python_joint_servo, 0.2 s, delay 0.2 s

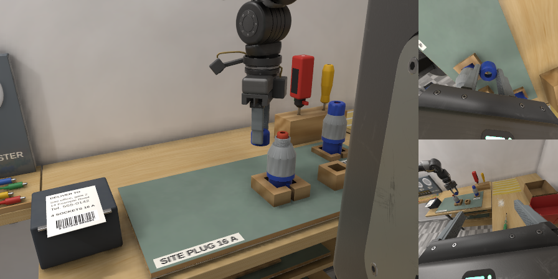R joints 100 129 -79 130 -37 31 -93, 320 -503 381, 82 47 -34, 49 -87 -1, 110. L joints 95 3 -114 53 -73 18 30, 646 125 114, 0 0 -100, 93 -37 0, 36. Torso joints 747. Camera 21 225 355, 93 0 -37, -1 -100 -3
right.servo_j([1.738, 2.256, -1.382, 2.276, -0.643, 0.539, -1.622])
right.gripper.move(0.110)
left.servo_j([1.652, 0.056, -1.995, 0.929, -1.274, 0.311, 0.526])
left.gripper.move(0.036)
torso.move(0.747)

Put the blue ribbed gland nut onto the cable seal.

right.servo_j([1.738, 2.256, -1.380, 2.276, -0.643, 0.539, -1.622])
left.servo_j([1.729, 0.071, -2.026, 1.042, -1.259, 0.357, 1.314])
left.gripper.move(0.028)
